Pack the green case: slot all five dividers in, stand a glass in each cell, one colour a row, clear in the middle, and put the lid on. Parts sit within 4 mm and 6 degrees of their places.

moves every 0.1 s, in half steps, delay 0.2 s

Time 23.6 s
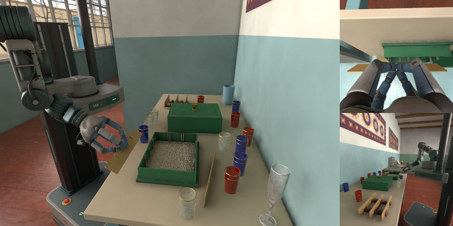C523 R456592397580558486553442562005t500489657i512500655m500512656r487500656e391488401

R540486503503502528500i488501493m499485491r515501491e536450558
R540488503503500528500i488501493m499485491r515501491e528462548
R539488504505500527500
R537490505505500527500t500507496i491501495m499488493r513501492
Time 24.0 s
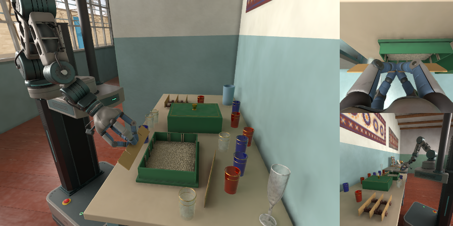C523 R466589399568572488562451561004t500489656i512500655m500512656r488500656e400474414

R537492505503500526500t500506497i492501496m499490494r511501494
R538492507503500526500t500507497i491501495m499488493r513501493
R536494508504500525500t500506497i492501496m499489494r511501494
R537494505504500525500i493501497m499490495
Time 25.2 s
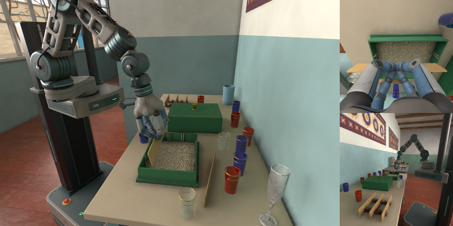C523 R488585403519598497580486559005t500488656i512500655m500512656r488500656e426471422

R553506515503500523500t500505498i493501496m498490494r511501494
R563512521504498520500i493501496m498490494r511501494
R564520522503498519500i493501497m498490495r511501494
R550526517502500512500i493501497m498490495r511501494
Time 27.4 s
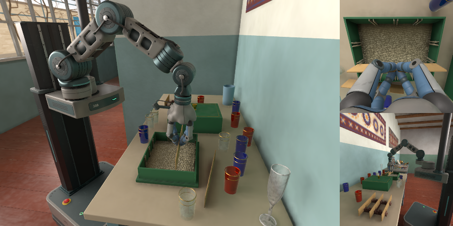C523 R508595409494600504581503559005t500488657i512500656m500512656r488500656e456487423

R500510500497500499500i493501496m498489494r512501494
R502512504496500500500i493501496m498489494r511501494
R500516504496500500500i493501496m498489494r511501494
R499522503i493501497m498489494r511501494
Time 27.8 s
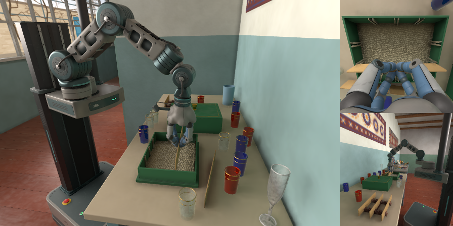C523 R508597409494600503581503559005t500488657i512500656m500512656r488500656e457488422

R498524501498500501500i493501497m498489494r512501494
R501524502t499506497i493501496m498489493r513501492
R500522500t499505497i493501496m498489494r512501493
R499524498i493501496m498489494r512501493
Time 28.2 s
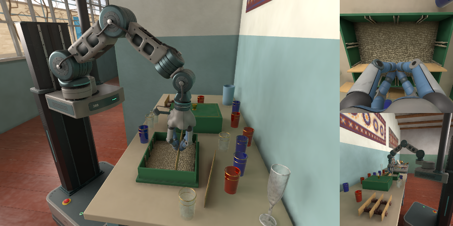C523 R508602409493600501581505559005t500488657i512500656m500512656r488500656e459490423

R500522500i493501497m498489494r511501493
R501516502i493501497m498489494r511501493
R501508502t499505498i493501496m498489494r511501493
R500504500i493501496m498489494r512501493
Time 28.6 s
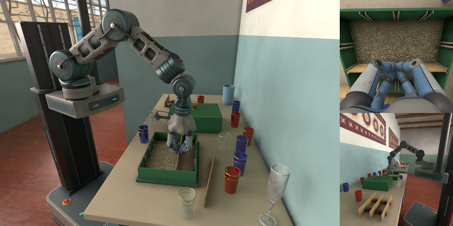C523 R508606409493600501581505559005t500488656i512500656m500512656r488500656e461493423

Rt499507497i491501495m498487492r514501492
Rt499508496i489501494m498485491r515501491
Rt499508496i488501494m498485491r516501491
Rt500506497i491501495m498488493r512501493
Rt500502499i497500499m499496498r504500498
Rt500499500i501500500m500501500r499500500
Rt500497500i503500500m500503500r497500500
Rt500495500i505500500m500505500r495500500
Rt500489501i511500501m500510501r490500501
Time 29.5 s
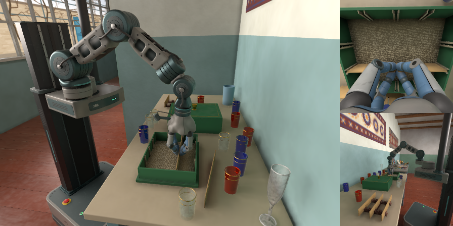C523 R508607409493600501581505559006t500488656i513500655m500513656r487500656e461493423

Rt500489501i512500502m500511502r489500502
R500500500t500494501i506500502m500506502r494500502
R500496500m500502501r498500501
R500480500
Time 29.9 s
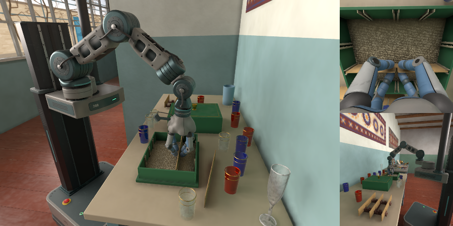C523 R508607409493600501581505559025t500478657i522500656m500521657r479500657e461494423

R500460500
R506436494e476474502
R515420490
R531416477499504498500
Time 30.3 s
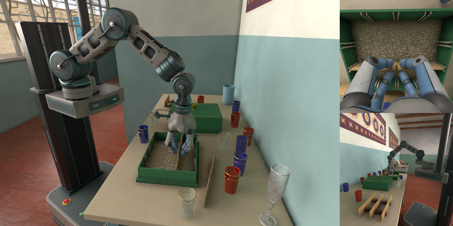C523 R508603409494600501581505559028t500476658i524500658m500523658r476500658e460491423

R547424468500508496500
R562444455499512494500
R570462449497516490500
R577486445495518487500
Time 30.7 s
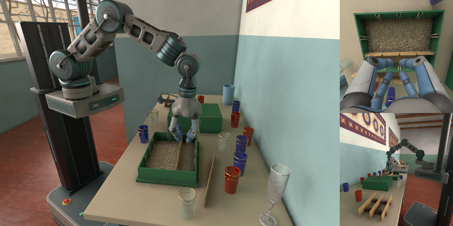C523 R514587405495600501582503556028t500476658i524500658m500523658r476500658e457486423

R577502445495516487500
R568518450497514490500
R558530460498510492500
R538534473499506494500
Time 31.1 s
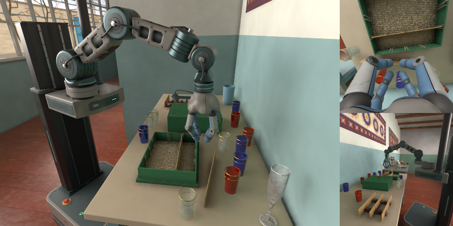C523 R530582394503600499588498547028t500476658i524500658m500523658r476500658e465493420

R521532484
R508520494
hold
hold
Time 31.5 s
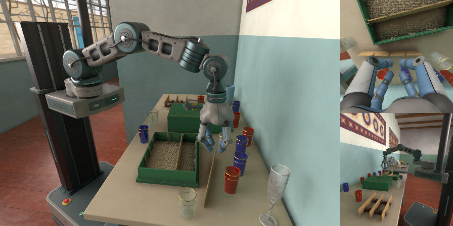C523 R538588388506600498591495542028t500476658i524500658m500523658r476500658e471503417

R500500500
hold
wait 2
R492520502t500502499i497500499m500497499r503500499
R486540503500498500500t500506497i491500496m500491496r509500496
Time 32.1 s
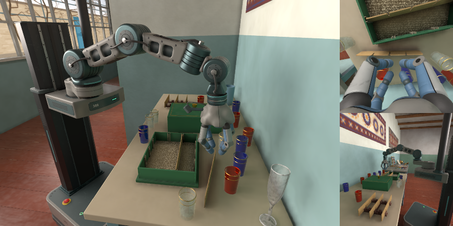C523 R539589387507600498591495542028t500476658i524500658m500523658r476500658e471503417

R485558501t500502500i497500499m500497499r503500499
R490566503500498500500t500505499i492500497m500492497r508500497
R495564503500498500500t500507496i488500494m500488494r512500494e506536494
R498552501t500499500i501500501m500501501r499500501e504536495
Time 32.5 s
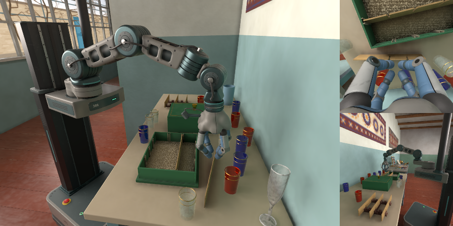C523 R537596388507600498590495543019t500480656i518500655m500518655r482500655e471505417

R499534498t500501500i498500500m500498500r502500500
R500522500t500495503i506500503m500505503r494500503
Rt500501500i498500500m500498500r502500500
R500504500t500497502i507500503m500507503r494500503
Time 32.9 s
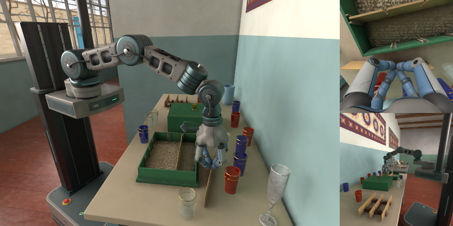C523 R536607388507600498590495544013t500482655i514500654m500514654r486500654e472512416

Ri505500502m500506502
Ri505500502
Rm500502501
R500500500
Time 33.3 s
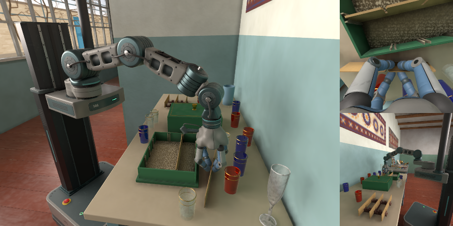C523 R536609388507600498590495544019t500480657i518500656m500518657r482500657e472512416

hold
hold
hold
Rt500505500i496500500m500495500r505500500
